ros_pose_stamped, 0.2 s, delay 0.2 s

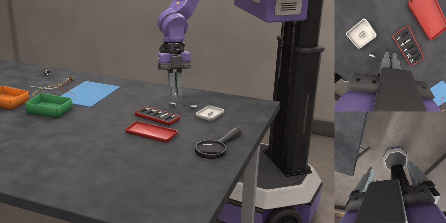R 422 39 309, 0 0 -100, 0 -100 0, 94. L 560 462 66, 1 25 -97, 100 -8 -1, 9. Camera 943 1837 628, -23 -89 -40, -97 25 0
right_pose: {position: {x: 0.4222, y: 0.0395, z: 0.3092}, orientation: {x: -1.000, y: 0.000, z: 0.000, w: 0.000}}
right_gripper: {position: 0.0940}
left_pose: {position: {x: 0.5602, y: 0.4622, z: 0.0660}, orientation: {x: -0.728, y: -0.673, z: -0.092, w: 0.088}}
left_gripper: {position: 0.0086}

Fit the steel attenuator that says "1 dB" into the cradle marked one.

right_pose: {position: {x: 0.4223, y: 0.0397, z: 0.3092}, orientation: {x: -1.000, y: 0.000, z: 0.000, w: 0.000}}
left_pose: {position: {x: 0.5959, y: 0.5186, z: 0.0593}, orientation: {x: -0.892, y: -0.433, z: -0.117, w: 0.057}}
left_gripper: {position: 0.0084}
